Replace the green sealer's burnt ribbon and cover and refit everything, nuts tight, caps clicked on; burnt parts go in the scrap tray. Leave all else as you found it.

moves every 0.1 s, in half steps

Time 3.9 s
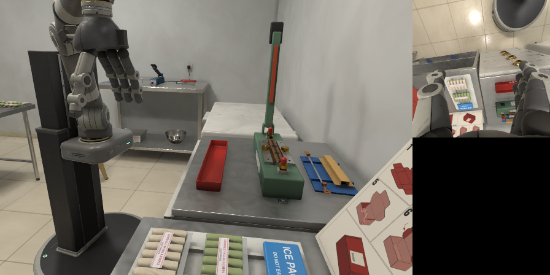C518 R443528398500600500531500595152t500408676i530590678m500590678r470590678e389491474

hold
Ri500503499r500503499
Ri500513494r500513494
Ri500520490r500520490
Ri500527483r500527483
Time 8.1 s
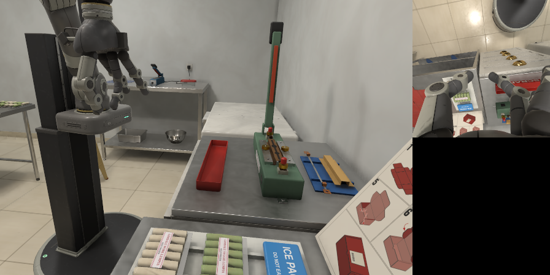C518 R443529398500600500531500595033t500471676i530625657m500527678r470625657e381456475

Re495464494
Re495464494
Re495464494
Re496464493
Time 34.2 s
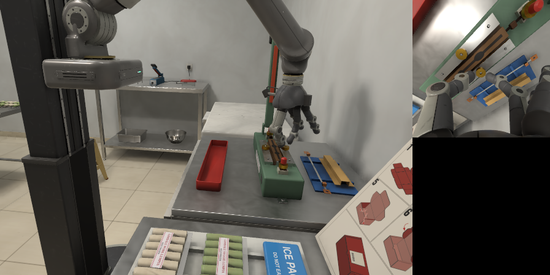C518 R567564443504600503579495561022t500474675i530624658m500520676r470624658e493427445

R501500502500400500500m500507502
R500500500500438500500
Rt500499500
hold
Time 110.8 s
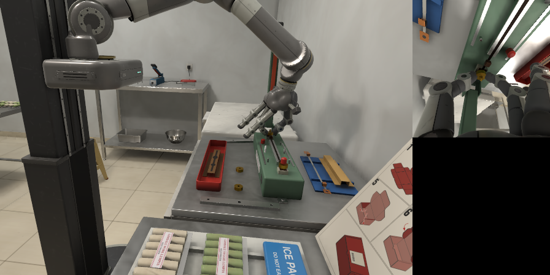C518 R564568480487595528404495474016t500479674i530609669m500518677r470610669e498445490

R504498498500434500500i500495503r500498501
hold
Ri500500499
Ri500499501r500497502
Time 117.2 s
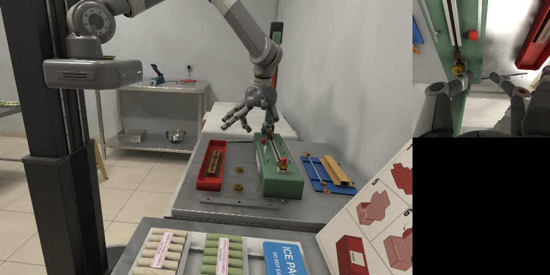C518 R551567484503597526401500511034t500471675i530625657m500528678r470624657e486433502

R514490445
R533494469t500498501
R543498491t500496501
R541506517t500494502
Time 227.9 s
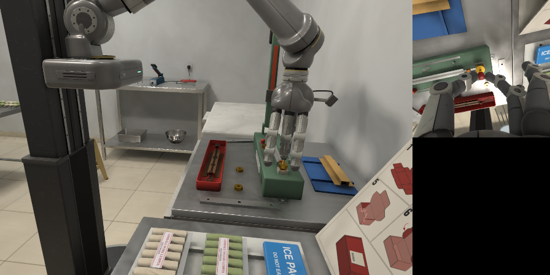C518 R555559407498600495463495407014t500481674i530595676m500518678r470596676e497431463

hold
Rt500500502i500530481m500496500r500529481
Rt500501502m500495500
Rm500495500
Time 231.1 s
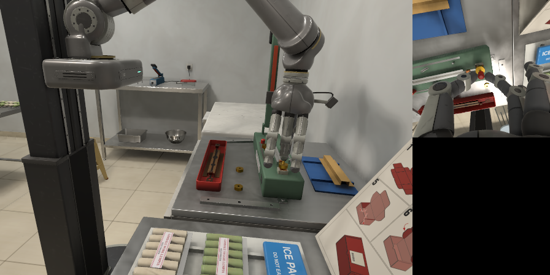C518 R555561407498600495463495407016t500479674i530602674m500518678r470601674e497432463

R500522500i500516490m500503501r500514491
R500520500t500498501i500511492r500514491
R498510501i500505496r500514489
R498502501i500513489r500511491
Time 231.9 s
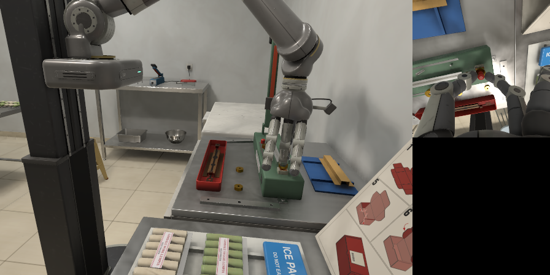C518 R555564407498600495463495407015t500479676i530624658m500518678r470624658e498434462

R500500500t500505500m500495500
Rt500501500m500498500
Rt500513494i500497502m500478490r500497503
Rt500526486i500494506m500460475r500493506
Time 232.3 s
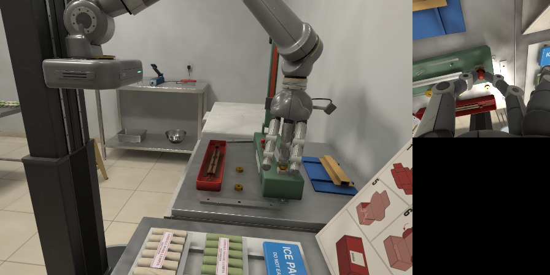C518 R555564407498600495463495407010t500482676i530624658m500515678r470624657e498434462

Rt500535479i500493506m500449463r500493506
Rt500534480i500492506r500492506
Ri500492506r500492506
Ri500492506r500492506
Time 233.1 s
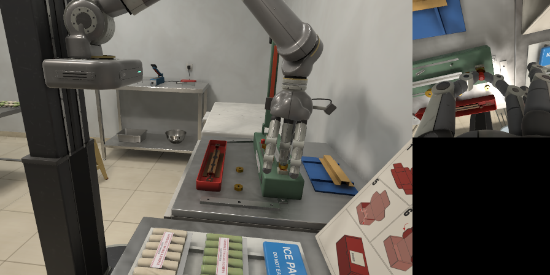C518 R555564407498600495463495407007t500484674i530605672m500514677r470605672e498434462

R500494500
hold
hold
hold
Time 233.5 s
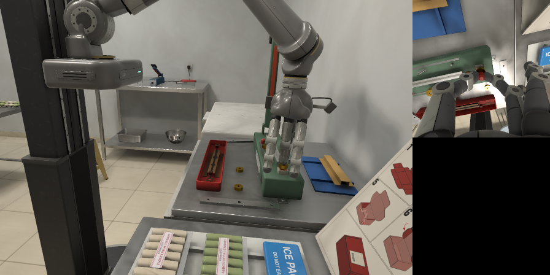C518 R555564407498600495463495407007t500484674i530599675m500514677r470599675e498433462

R500502500
R500504500t500525487m500459475
R500504500t500509497m500485494
Rt500499500m500501500
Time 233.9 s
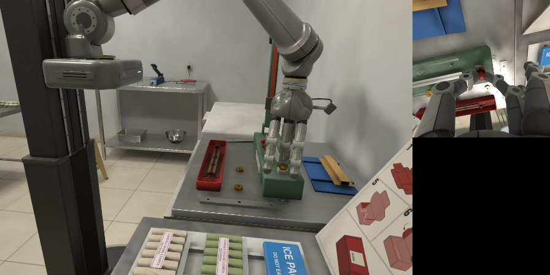C518 R555564407498600495463495407008t500483674i530599675m500514678r470599675e498434462

Rt500498500m500501500
Rt500497500m500502500
Rt500498499
hold
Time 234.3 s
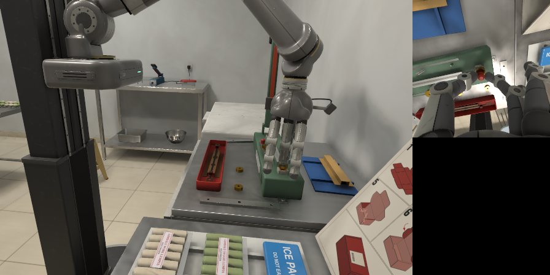C518 R555564407498600495463495407014t500480675i530599675m500517678r470599675e498434462

hold
R500500500
Rt500500501i500512493m500502500r500512493
Rt500499501i500518488m500503500r500518488
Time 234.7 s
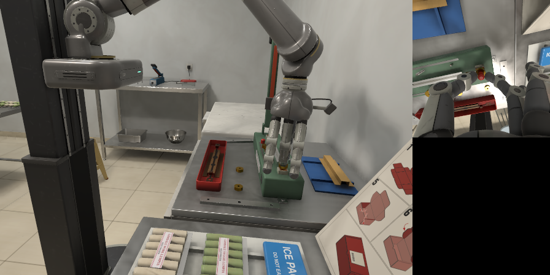C518 R555564407498600495463495407015t500480674i530602674m500518678r470602674e498434462

Rt500498501i500518488r500517488
Rt500498501i500512491r500511491
R500498500i500509493r500509493
R500490500i500505495r500507495
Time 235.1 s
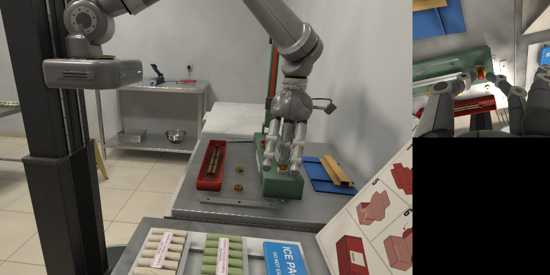C518 R555564407498600495463495407019t500478675i530620661m500520678r470622659e498434462

R500482500
R500476500i500505496r500501499
R499478498i500503497r500502498
R499488498
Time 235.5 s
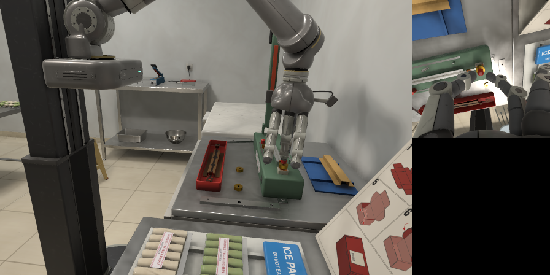C518 R555559407498600495463495407019t500478676i530620661m500520678r470623659e497431463

Ri500505496
Ri500503497
Rt500504500i500505495m500495500r500502498
hold
Rt500504500m500495500
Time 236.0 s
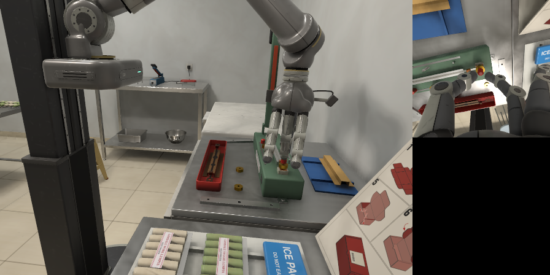C518 R555559407498600495463495407016t500479676i530620662m500518678r470623659e497431463

Rt500504500m500495500
Rt500504500m500495500
Rt500504500m500495500
Rt500504500m500495500
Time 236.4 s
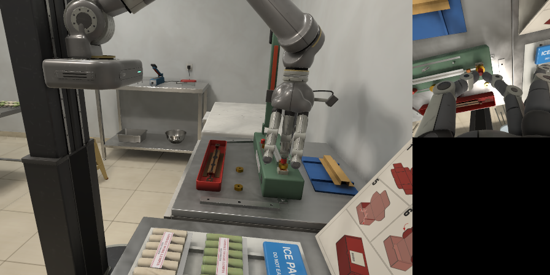C518 R555559407498600495463495407004t500484676i530619662m500511678r470622659e497431463

Rt500504500m500495500
Rt500504500
Rt500504500
R500502500t500503499i500505496m500494497r500502498
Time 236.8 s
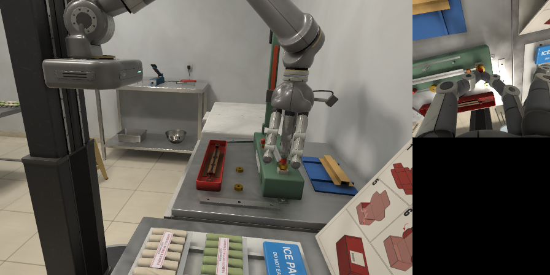C518 R555559407498600495463495407000t500488676i530620662m500508679r470622659e497431463

R500510500t500507497i500499501m500487494r500496503
R500516500t500502499i500495504m500494498r500493506
R500520500t500504498i500496503m500491497r500496503
R498524501t500504498i500499500m500490496r500502498
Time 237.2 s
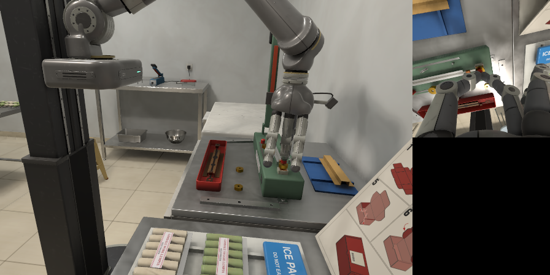C518 R555561407498600495463495407000t500489675i530615665m500507678r470614666e497432462

R498530501t500503499i500504497m500491497r500504496
R499538503i500506495r500506495
R499542503i500507495r500507494
R499546503
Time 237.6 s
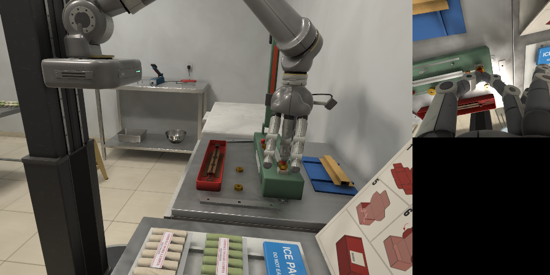C518 R555562407499600495463495407000t500490674i530617664m500508678r470614666e498433462

hold
R498534501
R498518501i500499500r500506495
R499502503
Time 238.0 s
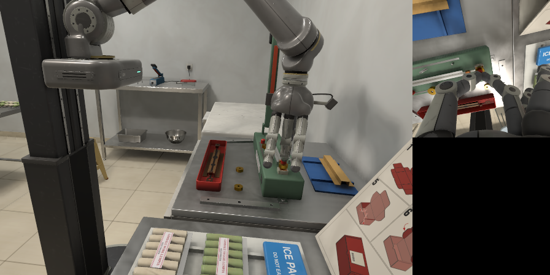C518 R555561407499600495463495407000t500490674i530618662m500508678r470615665e498432462

R499492503
R499490503t500501500m500493497r500503497
R499492503t500496500i500503498m500502498r500503497
R500496500t500490501i500505496m500511500r500508493
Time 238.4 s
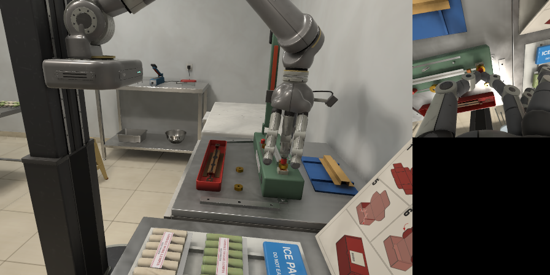C518 R555560407498600495463495407000t500488675i530619661m500508678r470615665e497431463

Rt500489501i500506496m500513500
Rt500491501r500510491
Rr500506494
Rr500503497
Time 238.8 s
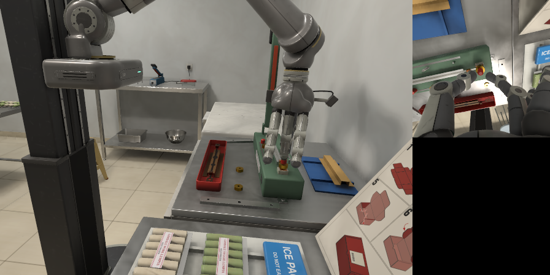C518 R555559407498600495463495407019t500477676i530625657m500520678r470620661e497431463

hold
R500506500r500503497
R500514500r500503497
R500520500r500503497
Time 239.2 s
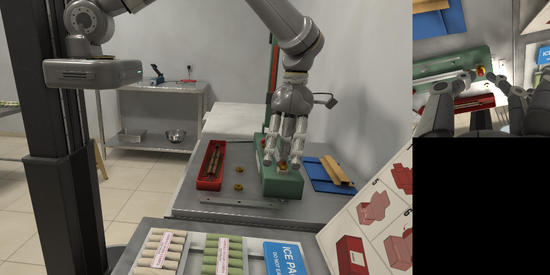C518 R555561407498600495463495407020t500477676i530625657m500521678r470617664e497432462

R500522500r500503497
R499516498r500505496
R500508500
hold
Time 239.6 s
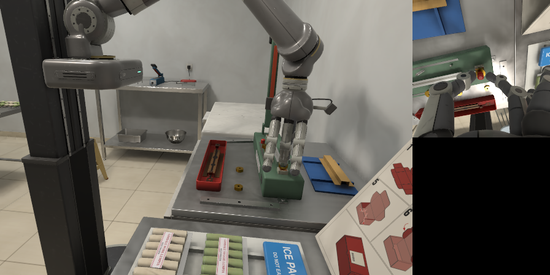C518 R555564407498600495463495407020t500477676i530625657m500521678r470620661e498434462

Rr500505495
Rt500506500m500495500r500504496
hold
Rt500506500m500495500
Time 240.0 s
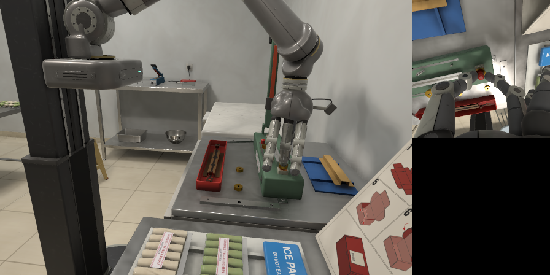C518 R555564407498600495463495407013t500481676i530625657m500517678r470620661e498434462

Rt500501500m500495500
Rt500507497i500499501m500490496
Rt500521490i500494505m500470484r500501499
Rt500533482i500493506m500454470r500497502
Rt500537478i500492506m500450464r500494505
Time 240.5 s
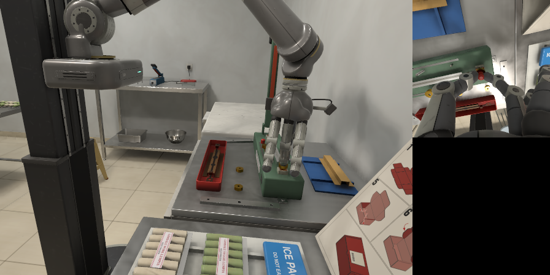C518 R555565407498600495463495407008t500483675i530620661m500514677r470617663e498434462

Rt500536479i500492506r500494505
Ri500492506r500496503
Rt500535480i500492505r500496502
Ri500492505r500497502
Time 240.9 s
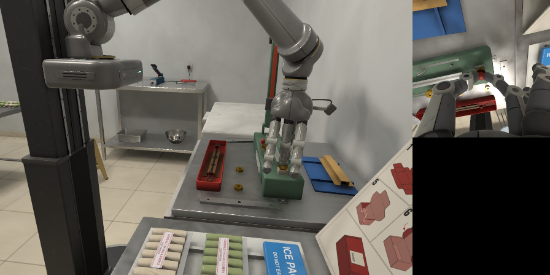C518 R555565407498600495463495407007t500484675i530612667m500514677r470611668e498434462

Ri500492505r500497502
Ri500492505r500495503
Ri500492504r500496502
R499496498
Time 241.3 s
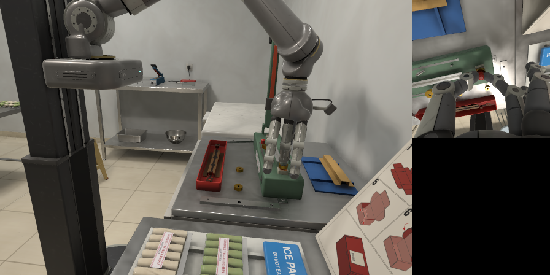C518 R555565407498600495463495407007t500484675i530600674m500514677r470605672e498434462

R499494498i500496502r500497502
Ri500496502r500495502
hold
hold
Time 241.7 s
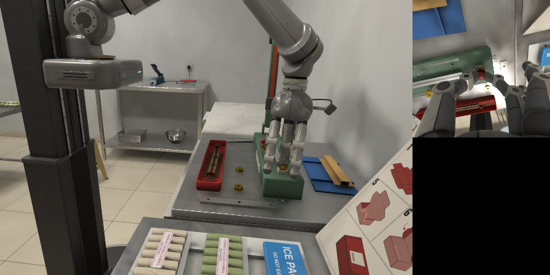C518 R555565407498600495463495407007t500484675i530595676m500514677r470599674e498434462

R499498498i500499500r500496502
R499500498t500527486m500460476
Rt500510496m500485494r500499500
Rt500499500i500501500m500501500r500502499
Rt500498500m500502500
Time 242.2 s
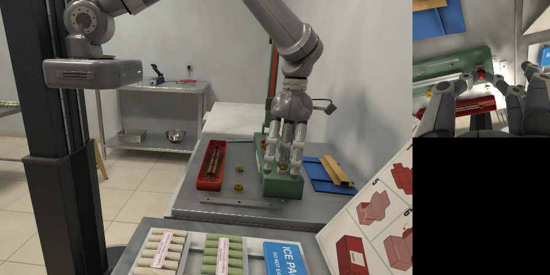C518 R555564407498600495463495407010t500482676i530594676m500515678r470597675e498434462

Rt500498500m500503500r500502499
Rt500498500
Rt500499499m500502500
Rt500499499
hold
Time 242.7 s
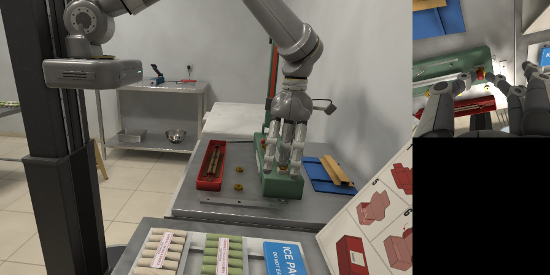C518 R555565407498600495463495407017t500478675i530595676m500519678r470599674e498434462

hold
hold
R499474519502504504500t500496500i500507497m500505500r500506497
R498452542503506510500t500494501i500517491m500507500r500514492
R497462574507508517500t500494501i500521487m500507500r500516490
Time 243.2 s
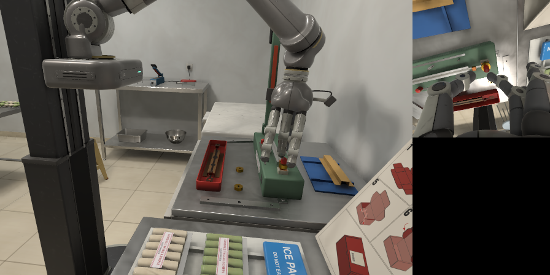C518 R554559411495600497461495408023t500476675i530603673m500522678r470605671e497432465

R494488599510512522500i500517488r500516489
R496502607511514526500i500512490r500512491
R496504607513514525500i500508493r500508493
R494512594513514520500t500499500r500504496
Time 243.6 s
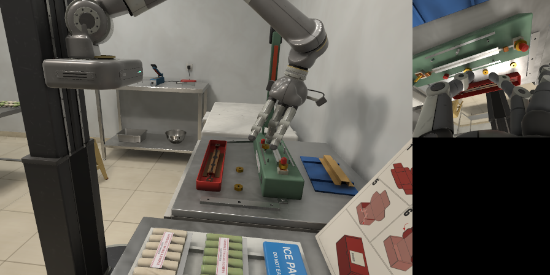C518 R553558437477597507452495413031t500472676i530622659m500527678r470622659e498435473

R493522576511510517500i500503497
R497518540506506511500r500502499
hold
R500500500
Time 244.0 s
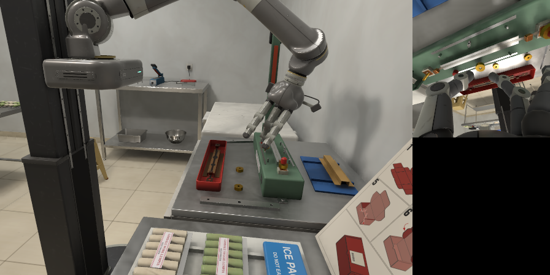C518 R552561444471595511448494415032t500472676i530624657m500527678r470625657e500440475

hold
hold
R501516502
R500532500
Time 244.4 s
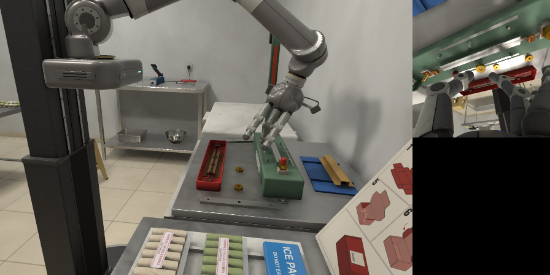C518 R552563445471595512448495415032t500472676i530624657m500527678r470625657e500441475

R500534500
R500522500t500504500m500496500
R499512498t500505500
R499506498t500505500m500495500
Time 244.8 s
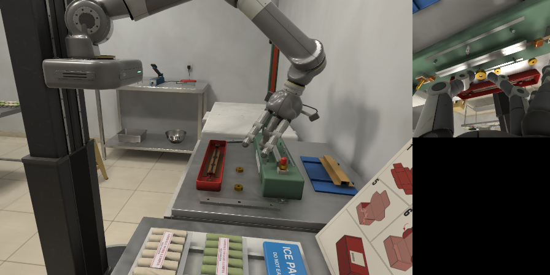C518 R552568444471595512448495415025t500475676i530624657m500524678r470625657e502444475

Rt500505500m500495500
Rt500499500m500495500
Rt500499500m500495500
Rt500503499i500500501m500497499
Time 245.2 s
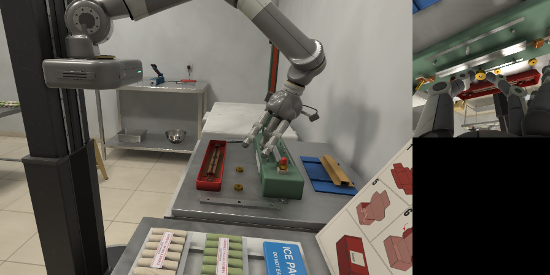C518 R552568444471595512448495415021t500475676i530624657m500520678r470625657e502444475

R500500500500496500500t500509497i500497503m500491496r500496503
R501500502500484500500t500513496i500493506m500485494r500493506
R501498502500474500500t500513496i500493506m500485494r500493506
R501496502500480500500i500492506m500484494r500492506
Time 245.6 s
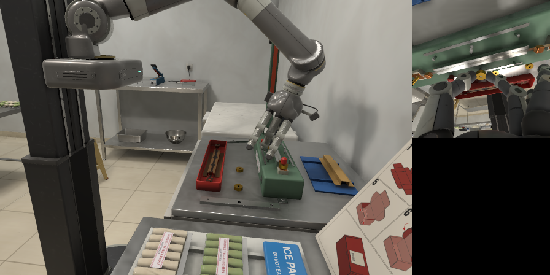C518 R552568445470595508459495409018t500478675i530618662m500520678r470618663e502444475

R500494500i500492506r500492506e498500508
R499492498i500492506m500483493r500492506
R499488498i500492505r500492505
R500482500i500492505r500492505
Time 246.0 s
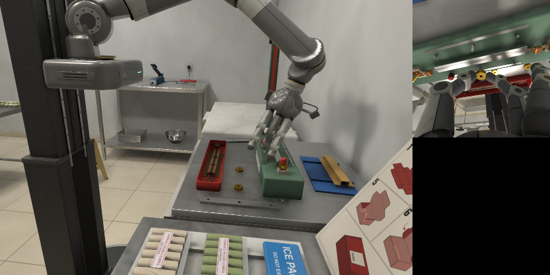C518 R552566444470595508461495408018t500478676i530608670m500519678r470607670e502444476

R500480500i500492505r500494504
R500476500i500492505r500493504
R500470504r500496502
R507460521500506500500
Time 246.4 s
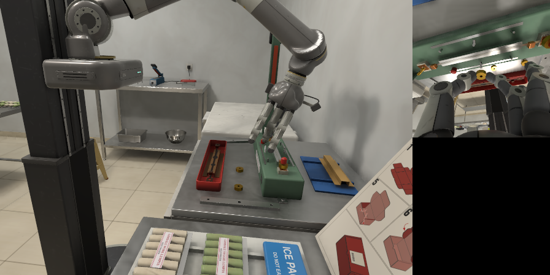C518 R552560445470595508460495408018t500478676i530600675m500519678r470600674e500440476

R515456544500514500500i500499500r500498501
R524470574500524500500
R531490597500532500500
R535500604501534502500i500497501r500498501
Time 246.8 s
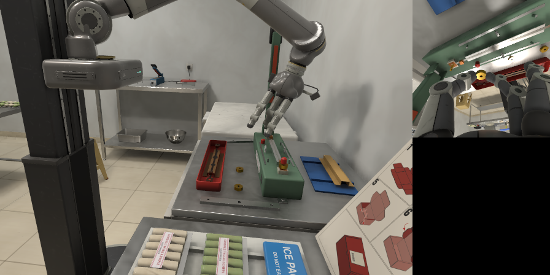C518 R558555463472595513443495418018t500478676i530599675m500519678r470599675e498439483

R534504602501532502500
R527516583502528499500
R520528562502520499500
R513524532502512499500
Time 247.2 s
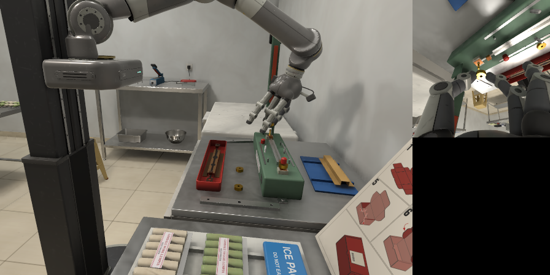C518 R564559480474595519429494430018t500478676i530596676m500519678r470598675e498445489

R505518509
R499510498
R497506499
R500504500
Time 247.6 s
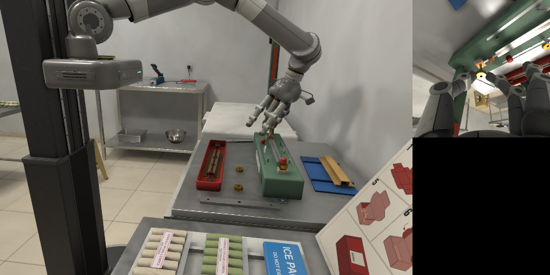C518 R564561480475595519428495431018t500478676i530596676m500519678r470598675e499446490

hold
hold
R499498498
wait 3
R498502501
